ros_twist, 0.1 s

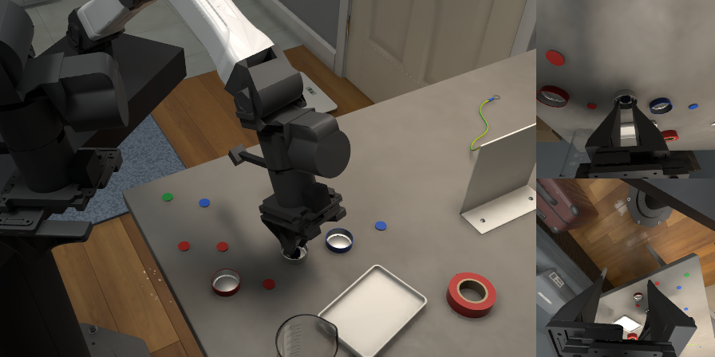R 314 -133 167, 9 3 -100, -29 96 1, 75. L 540 84 20, 35 -16 -92, 41 91 0, 19. Camera 747 -459 694, -30 66 -68, 91 41 0

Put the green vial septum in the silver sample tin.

right_twist: {linear: {x: 0.000, y: 0.000, z: 0.000}, angular: {x: 0.00, y: 0.00, z: 0.00}}
right_gripper: {position: 0.075}
left_twist: {linear: {x: 0.022, y: -0.010, z: 0.053}, angular: {x: -0.04, y: -0.09, z: 0.00}}
left_gripper: {position: 0.019}
